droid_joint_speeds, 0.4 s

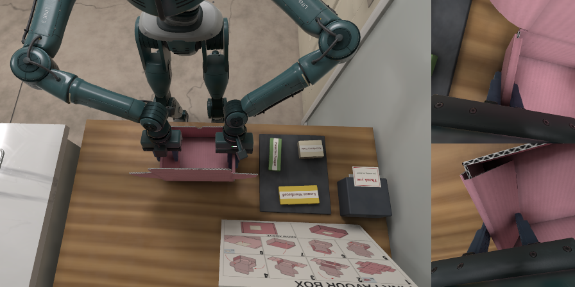R joints 82 13 -104 89 -112 71 -100, 482 0 51, 24 1 -97, -3 100 0, 43. L joints 86 46 -119 108 -134 55 -95, 488 210 23, 44 1 -90, 3 -100 0, 9. Torso joints 470. Base. Camera 724 186 920, -32 -4 -95, -5 100 -3

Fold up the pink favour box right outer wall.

[-0.07, 0.00, -0.14, 0.04, -0.42, -0.13, 0.24, 0.71, 0.00, 0.00, 0.00, 0.00, 0.00, 0.00, 0.00, 1.00, 0.000, 0.000, 0.000, 0.000]
